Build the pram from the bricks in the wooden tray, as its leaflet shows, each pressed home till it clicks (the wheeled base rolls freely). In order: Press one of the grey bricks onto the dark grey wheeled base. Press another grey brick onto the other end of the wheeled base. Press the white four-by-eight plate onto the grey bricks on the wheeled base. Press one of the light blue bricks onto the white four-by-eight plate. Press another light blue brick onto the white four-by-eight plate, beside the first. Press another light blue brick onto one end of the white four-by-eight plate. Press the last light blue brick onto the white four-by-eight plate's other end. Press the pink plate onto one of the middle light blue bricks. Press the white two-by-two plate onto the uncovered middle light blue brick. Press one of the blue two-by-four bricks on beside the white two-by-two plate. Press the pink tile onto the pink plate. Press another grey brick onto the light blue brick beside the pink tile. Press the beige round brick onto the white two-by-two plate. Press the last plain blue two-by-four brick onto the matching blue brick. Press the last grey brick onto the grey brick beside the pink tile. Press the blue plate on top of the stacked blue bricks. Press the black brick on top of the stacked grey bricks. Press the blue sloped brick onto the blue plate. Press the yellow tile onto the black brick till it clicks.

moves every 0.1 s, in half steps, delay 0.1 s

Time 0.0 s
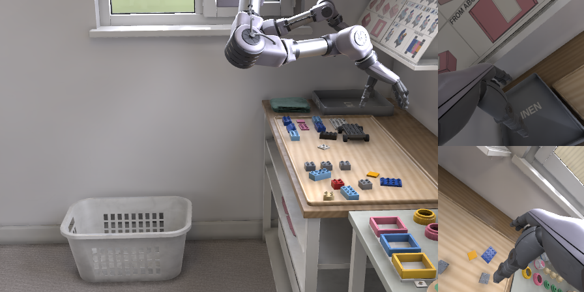C519 R621617673500600500600500502096t515488623i526605624m505606625r484606622l460602603e518569650 L640617872500600500400500498096t515512623i526395624m505394625r484394622l460398603e538592868

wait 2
Lr501511501l500502501
Lr504542494l505524507
Lr505563467l511553495
Lr503550447l512560467
Lr501522458l507538454
Lr500504480l501510466
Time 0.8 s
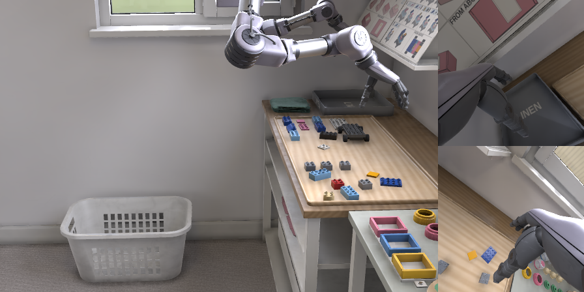C519 R621617673500600500600500502096t515488623i526605624m505606625r484606622l460602603e518569650 L640617872500600500400500498096t515512623i526395624m505394625r489457590l472452597e538592868

Lr500501493l499498485
Lr500500494l500499494
L507510504500492500500t500497501i500503501m500504500r500499496l500500496
L515524510497478501500t500493501i499507501m500507500
L520536510496468500500t500490501i499510501m500510500
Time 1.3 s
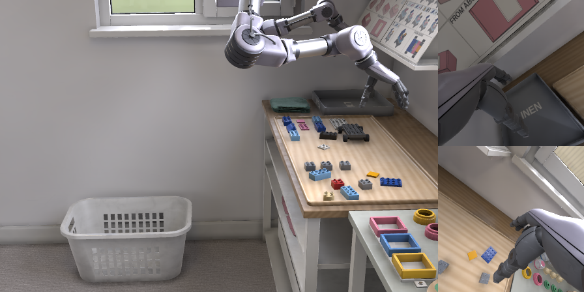C519 R621617673500600500600500502096t515488623i526605624m505606625r484606622l460602603e518569650 L640618872500600500400500496096t515512623i526395625m505395625r489460566l473462560e538593867

L521542508496464500500t500489500i499510500m500511500
L523546503497462501500t500490500i499510500m500511500
L521548497499462502500t500490500i499510500m500511500
L522550488499462502500t500489500i499510500m500511500
L522552478501462503500t500489500i499510500m500511500
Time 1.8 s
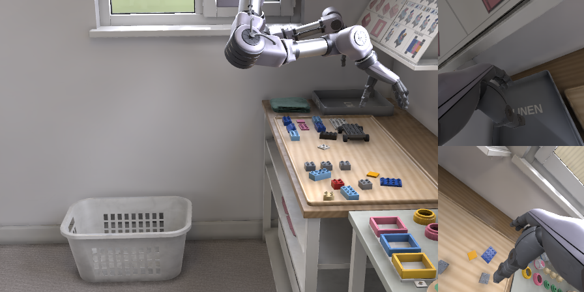C519 R621617673500600500600500502096t515488623i526605624m505606625r484606622l460602603e518569650 L646629873500600496407498464069t515496624i524412626m505411625r489460566l473462559e544597854

L525554463502462501500t500498500i500499500m500501500
L530556446504462502500t500487499i500505499m500506499r500500499l500500499
L530552428504466502500t499500500i500503500m500502500r500499500l500500501
L533542413507472499500t500498500m500504500r500500501l500500501
L528530418507480499500t501493500i500504500m500504500r500501500l500501500
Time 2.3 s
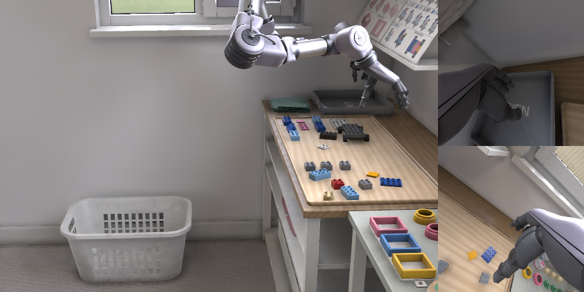C519 R621617673500600500600500502096t515488623i526605624m505606625r484606622l460602603e518569650 L653643862499600496424497435045t515482624i523421625m505422625r489460566l473462559e554599833

L524520431505488498500t502478496i499510499m500510498r500500497l500500497
L515510456t500499500i500502500m500501500r500500499l500500499
L505504482501498498500t499507501i500498500m500497501r500500501l500500501
hold
hold
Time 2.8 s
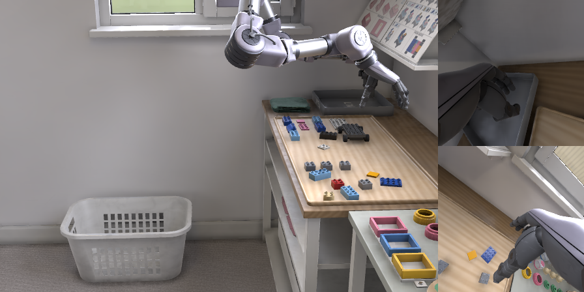C519 R621617673500600500600500502096t515488623i526605624m505606625r484606622l460602603e518569650 L658648847500600500432500427036t515477624i523426625m505426625r489460565l473463559e560596819

L500500500t500502500
B499499497
B496496489
B491492478
B486488467
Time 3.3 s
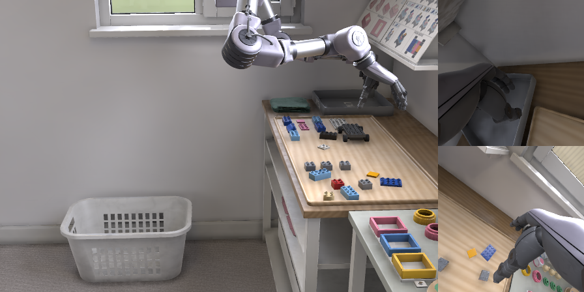C519 R618617670500600500600500500096t515488623i526605624m505606625r484606622l460602603e516569650 L659648844500600500430500428043t515482624i523424625m505424626r489460566l473463560e560596818

B482485458
B478482448
B475479440
B472477433
B469476428
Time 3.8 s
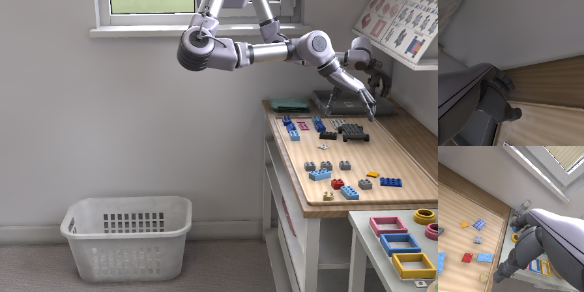C519 R586617645500600500598500482096t515488623i526605624m505606625r484606622l460602603e485569644 L658648808500600500418500442043t515482624i523424625m505424626r489460566l473463560e557596803

B467474423
B466473420
B466474421
B467474422
B467474421
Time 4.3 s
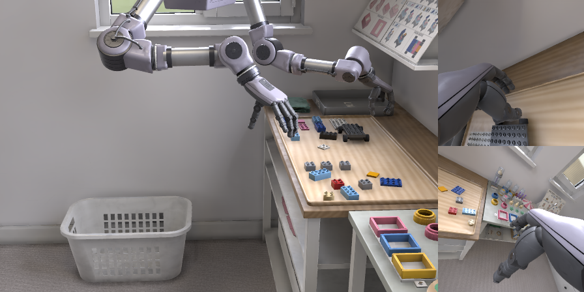C519 R528617618500600500589500454096t515488623i526605624m505606625r484606622l460602603e431569646 L644648753500600500405501469044t515482624i523424625m505424626r489460566l473463560e545596778

B469475427
B471477432
B473479437
B477481445
B481484454
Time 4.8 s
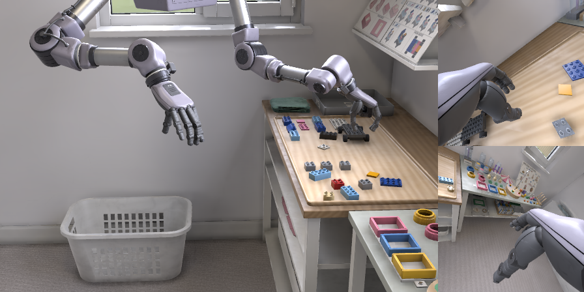C519 R471617609500600500574500433096t515488623i526605624m505606625r484606622l460602603e383569662 L617648710500600500400500494044t515482624i523424625m505424626r489460566l473463560e529596759

B485487463
B489491473
B493494484
hold
hold
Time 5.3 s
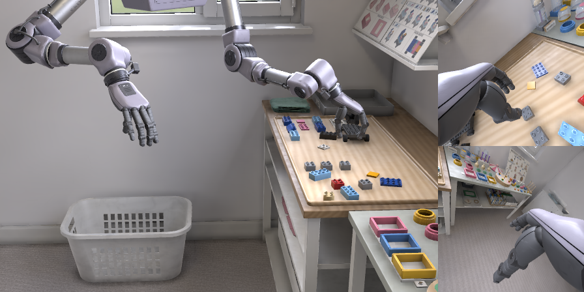C519 R447617610500600500566500425096t515488623i526605624m505606625r484606622l460602603e363569674 L604648695500600500400500505044t515482624i523424625m505424626r489460566l473463560e519596752

hold
hold
hold
hold
L500518500
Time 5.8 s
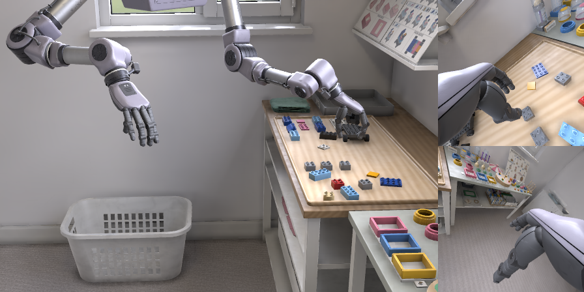C519 R448617610500600500566500425096t515488623i526605624m505606625r484606622l460602603e363569674 L604648695500600500400500505044t515482624i523424625m505424626r489460566l473463560e519596752

L499536502
L501552503
L501558503
L500550500
L500536500
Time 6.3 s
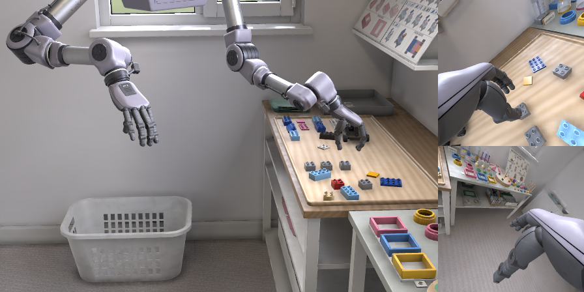C519 R448617610500600500566500425096t515488623i526605624m505606625r484606622l460602603e363569674 L604659695500600500400500505044t515482624i523424625m505424626r489460566l473463560e521596752

L500520500
hold
hold
hold
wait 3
L497510510500494500500
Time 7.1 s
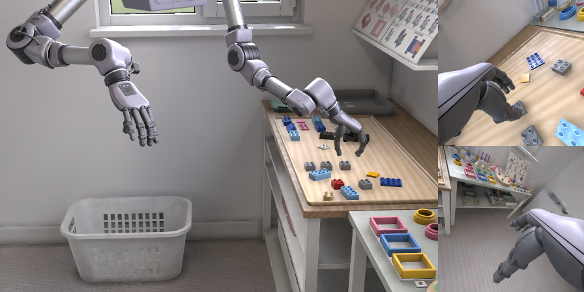C519 R448617610500600500566500425096t515488623i526605624m505606625r484606622l460602603e363569674 L604663695500600500400500505044t515482624i523424625m505424626r489460566l473463560e522596752

L493522519499490502500
L492536521499492502500
L495544515500494500500
L498538508
L499528502
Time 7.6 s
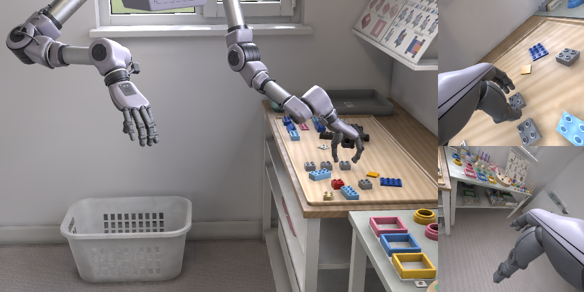C519 R448617610500600500566500425096t515488623i526605624m505606625r484606622l460602603e363569674 L603671699500600500400500498044t515482624i523424625m505424626r489460566l473463560e522596753

L500514500
L500504500
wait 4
Lt500496500i500503500m500504500
Lt500494500i500505500m500506500
hold
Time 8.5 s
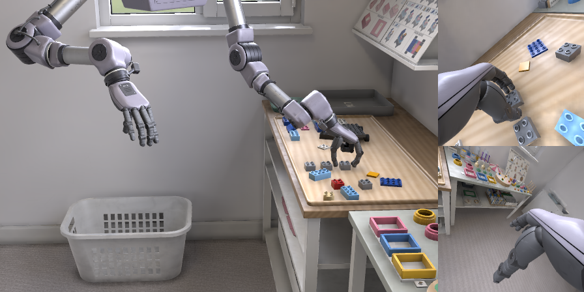C519 R448617610500600500566500425096t515488623i526605624m505606625r484606622l460602603e363569674 L603674699500600499400500498042t515482624i523424625m505425626r489460566l473463560e523596752

Lt500495500i500505500m500506500
Lt500496500i500505500m500506500
Lt500496500i500505500m500506500
Lt500501500i500505500m500500499
Lt501491498i500503499m500505498r500500499l500500499
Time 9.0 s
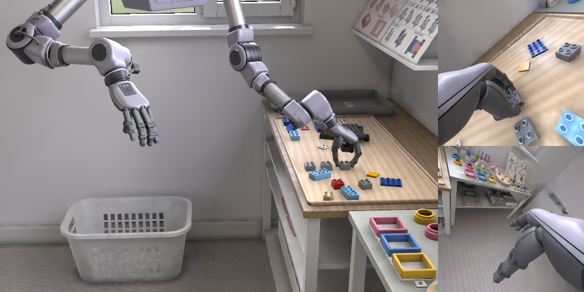C519 R448617610500600500566500425096t515488623i526605624m505606625r484606622l460602603e363569674 L603674699500600499400500498029t515476625i522432625m505433626r489460566l473463560e523596752

Lt502474492i499510497m500512495r500500497l500500498
Lt504460483i499517494m500518492l500500497
L504490506t505459481i498519493m500520491r500500497
L509472518t505460482i498520493m500521491r500500497l500500498
L514458543r500500497l500500498
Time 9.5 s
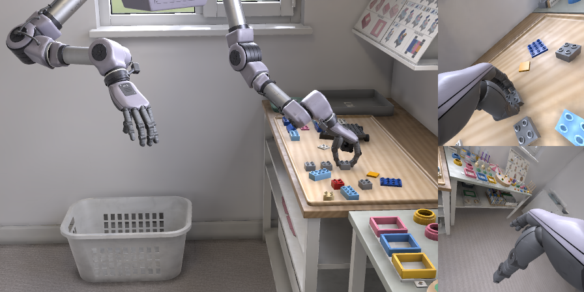C519 R448617610500600500566500425096t515488623i526605624m505606625r484606622l460602603e363569674 L603673700500600499400500498025t514473624i522433625m505433625r489460563l473463557e523596752

L522456572r500500497l500500498
L530462591502500501500i498521493r500499497l500500498
L535470599
L536476601t506461482r500499498l500499498
L535482603
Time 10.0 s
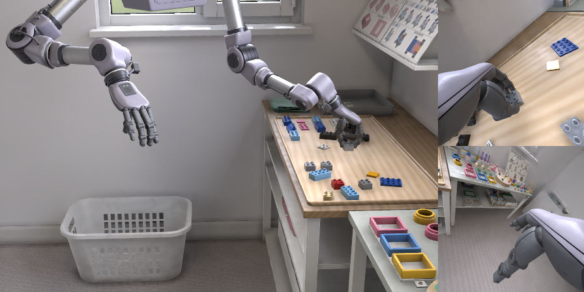C519 R448617610500600500566500425096t515488623i526605624m505606625r484606622l460602603e363569674 L610663719500600500400500498025t514473624i522433625m505433625r488459558l473463554e522600769

L537486604
L536488606r500499499l500499499
L535492603
L537496608
L537500604i498521492r500499499l500499499
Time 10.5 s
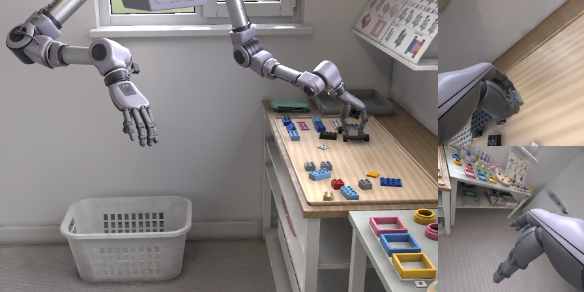C519 R448617610500600500566500425096t515488623i526605624m505606625r484606622l460602603e363569674 L619659747500600500400500498025t514473624i522433625m505433625r488458557l473461552e529599794

L533508598500498500500
L526514578
L518520556
L510516530
L504510511
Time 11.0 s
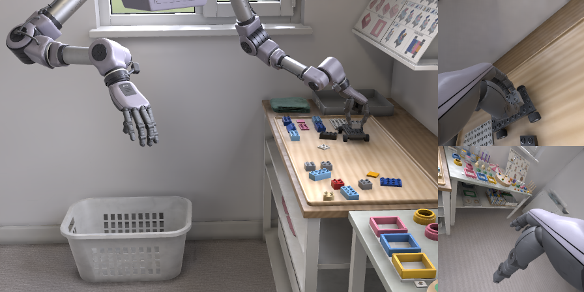C519 R448617610500600500566500425096t515488623i526605624m505606625r484606622l460602603e363569674 L627662770499600500400499498025t514473624i522433625m505433625r488457556l472460551e535592812

hold
hold
hold
hold
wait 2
L497504492502504496500
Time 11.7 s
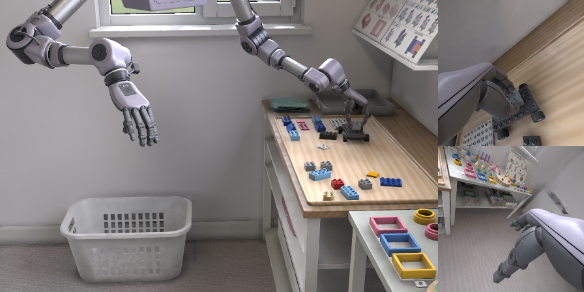C519 R448617610500600500566500425096t515488623i526605624m505606625r484606622l460602603e363569674 L628663771500600500400500498025t514473624i522433625m505433625r488457556l472460551e536592812

L494508486501506494500
hold
L497502496
L502502501t507461482
L500508500
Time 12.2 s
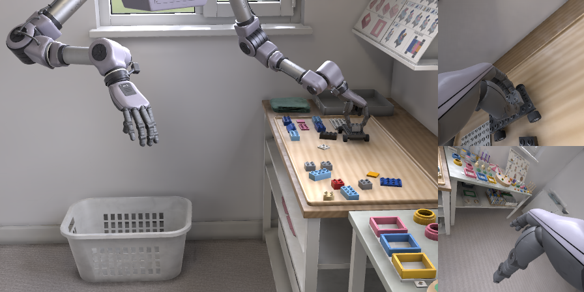C519 R448617610500600500566500425096t515488623i526605624m505606625r484606622l460602603e363569674 L627664769502600500400502500025t514473624i522433625m505433625r488457556l472460551e534593811

L500508500
L502506501
L497512501
L493518501
L487526503501500503500
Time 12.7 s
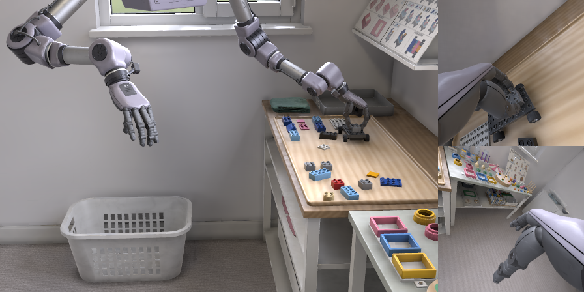C519 R448617610500600500566500425096t515488623i526605624m505606625r484606622l460602603e363569674 L627665769503600500400503500025t516474624i522433625m505434625r488457556l472460551e534593810

L485530503t504460482i498520493
L485532503
L487528504
L493518505
L497506505499498502500
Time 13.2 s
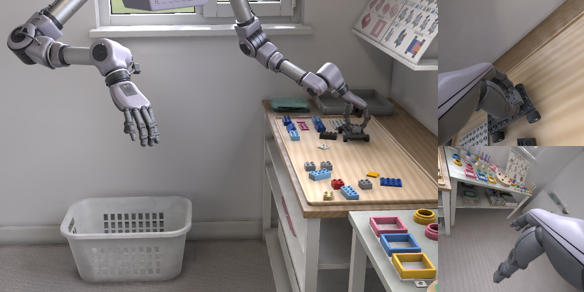C519 R448617610500600500566500425096t515488623i526605624m505606625r484606622l460602603e363569674 L627665769503600501400503501025t515473624i522433625m505434625r488457556l472460551e534593809

L498504504
L499506502500500500500
hold
hold
hold
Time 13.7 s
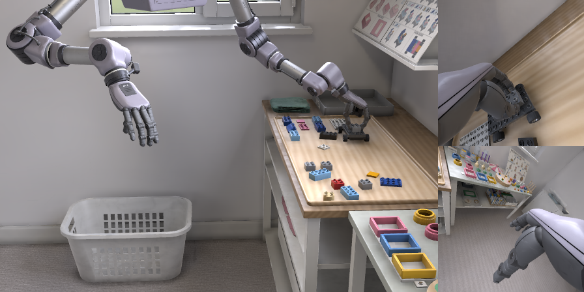C519 R448617610500600500566500425096t515488623i526605624m505606625r484606622l460602603e363569674 L627665770502600500400502500025t514474624i522433625m505434625r488457556l472460551e534593810

L498498499
L498492499
L500490500500502500500
L503492504502504501500
hold
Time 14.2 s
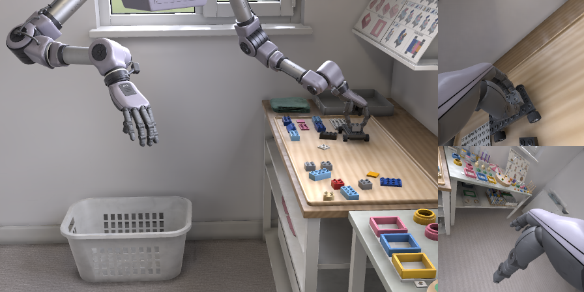C519 R448617610500600500566500425096t515488623i526605624m505606625r484606622l460602603e363569674 L627664770502600500400502501025t514473624i522433625m505434625r488457556l472460551e534593811

hold
hold
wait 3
L498504499
L498506499499500497500
L498508499
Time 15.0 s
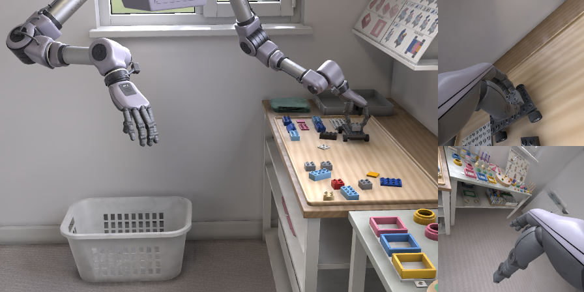C519 R448617610500600500566500425096t515488623i526605624m505606625r484606622l460602603e363569674 L627664770502600501400502502025t514473624i522433625m505434625r488457556l472460551e535592811

L499508502
L502506501
L503506499
L498510499
L496514500
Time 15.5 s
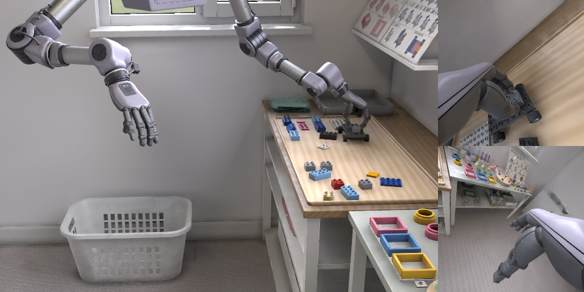C519 R448617610500600500566500425096t515488623i526605624m505606625r484606622l460602603e363569674 L627665770503600501400503502025t514474624i522433625m505434625r488457556l472460551e534593810

L492518503
L490522502501500503500
L487524503
L485528503
hold
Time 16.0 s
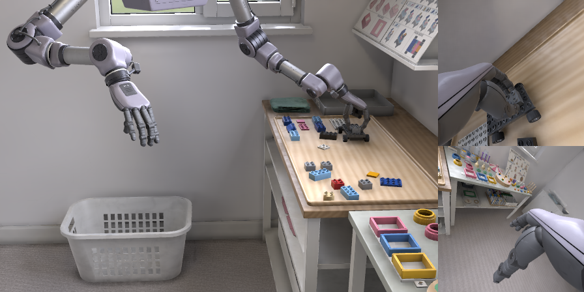C519 R448617610500600500566500425096t515488623i526605624m505606625r484606622l460602603e363569674 L627666769503600501400503503025t514473624i522433625m505434625r488457556l472460551e534593809

L487526504
L493514505
L500500504500498500500
L501500503
L502500501500500500500
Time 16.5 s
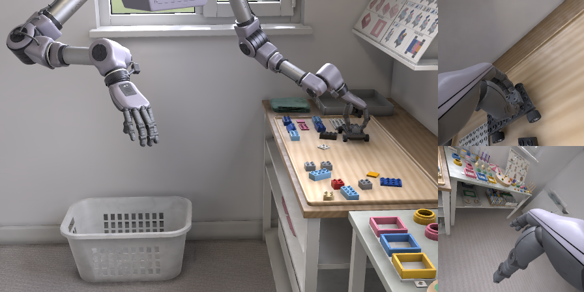C519 R448617610500600500566500425096t515488623i526605624m505606625r484606622l460602603e363569674 L627666770503600501400503502025t514473624i522433625m505433625r488457556l472460551e534593810

hold
hold
hold
hold
Lt502478493i499510497m500511496
Lt500501500i500501500m500501500
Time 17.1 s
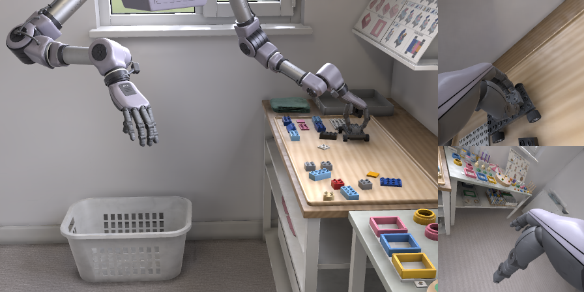C519 R448617610500600500566500425096t515488623i526605624m505606625r484606622l460602603e363569674 L627666770503600501400503502025t514474624i522433625m505434625r488457556l472460551e534593810

Li500499500m500499500
hold
Lt500499500i500499500m500499500
Lt500500499i500499500m500499500
Lt500504500i500495500m500495500
Lt501508500i501492500m500492500r500502505l500501504
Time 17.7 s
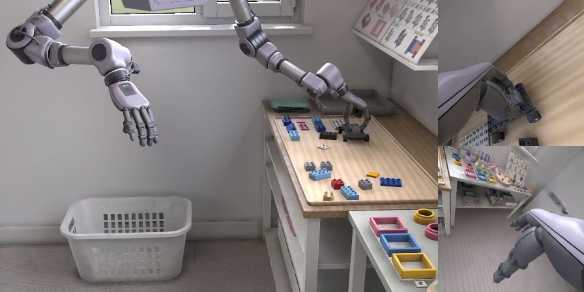C519 R448617610500600500566500425096t515488623i526605624m505606625r484606622l460602603e363569674 L627666770503600501400503502030t514477624i522431625m505431626r488457556l472460551e534593809

Li501492500r500503506l501502505
Lt501503500i500496500r500503507l501502506
Lr500501505l500501504
Li500501500r500500504l500500503
hold
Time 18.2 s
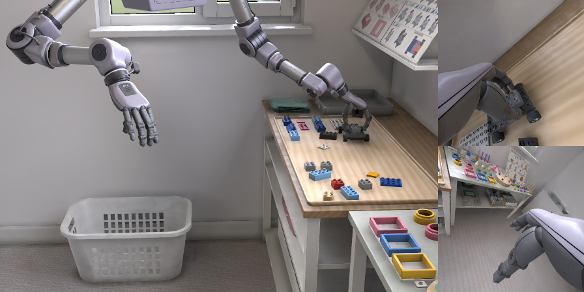C519 R448617610500600500566500425096t515488623i526605624m505606625r484606622l460602603e363569674 L627666770503600501400503502045t515483624i523423625m505424626r489461563l473463558e534593809

Ll500500501
hold
L500498500
L499486497
L497466496500502500500
L487456482500510500500
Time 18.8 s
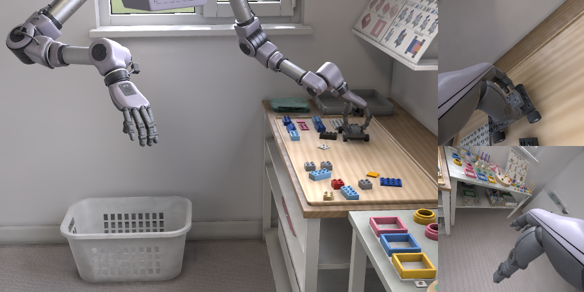C519 R448617610500600500566500425096t515488623i526605624m505606625r484606622l460602603e363569674 L627664769503600501400503502044t515483624i523424625m505423626r489460566l473462559e534593810

L471462460502524501500
L456472442499534502500
L451482437499536502500
L453488438499538502500
L452494435499538502500
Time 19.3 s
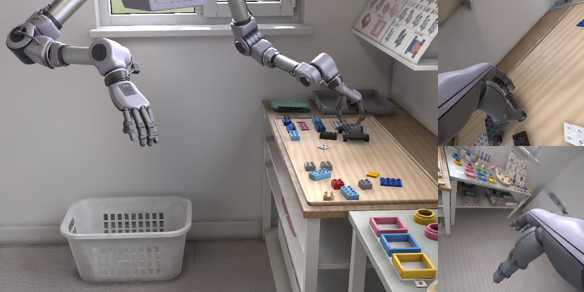C519 R448617610500600500566500425096t515488623i526605624m505606625r484606622l460602603e363569674 L618656757503600500404503527044t515483624i523424625m505423626r489460566l473462559e530593814

L452496435499538502500
L452498435499538502500
L452498435499538502500
L452500435499538502500
L453502434499538502500
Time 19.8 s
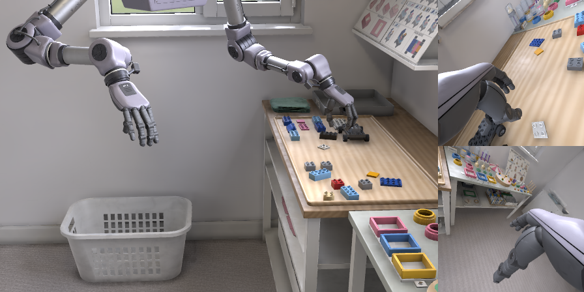C519 R448617610500600500566500425096t515488623i526605624m505606625r484606622l460602603e363569674 L605655740502600499419502559044t515483624i523424625m505423626r489460566l473462559e523597808

L454502436499538502500
L454504436502538501500
L452506435502538501500
L452508435499536502500
L451510437499536502500
